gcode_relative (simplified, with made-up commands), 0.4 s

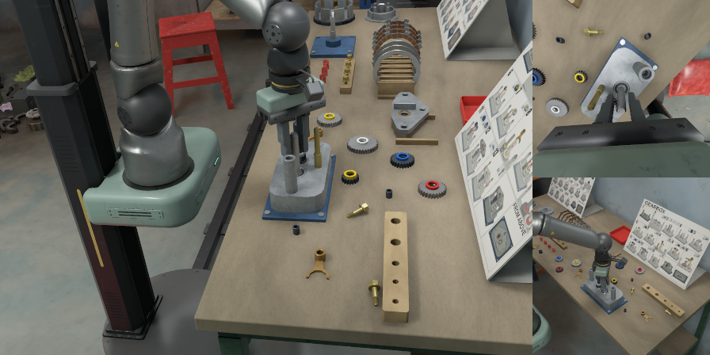R 389 -166 98, 0 0 -100, -77 -64 0, 25. Camera 550 -1071 638, -20 81 -55, 98 18 -9

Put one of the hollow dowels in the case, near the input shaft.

G91 G1 X0.6 Y-2.2 Z40.9
